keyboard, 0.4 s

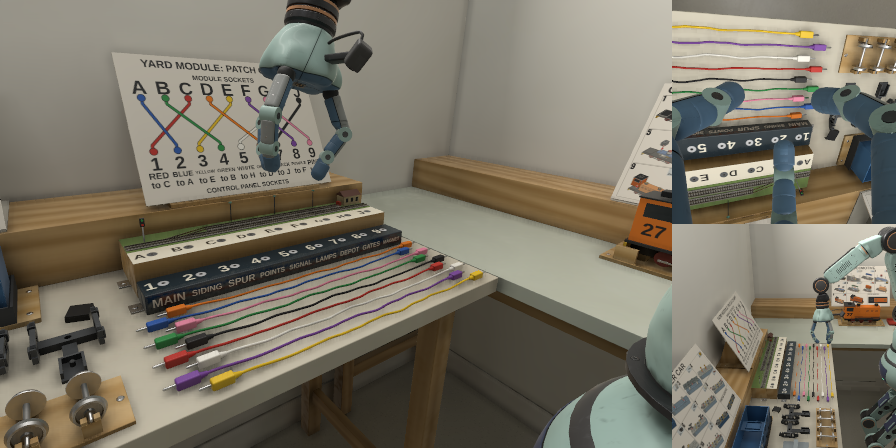R -57 84 461, -16 96 -22, -96 -20 -19, 53, tips 0 -41 147, 27 16 147, -27 16 147. Base. Camera 326, 1 33 94, 100 -4 0

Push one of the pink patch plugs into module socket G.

> a14 f22 w5 k4 e6 j2 x27 thumb 0 15 0 index -7 -4 0 middle 7 -4 0
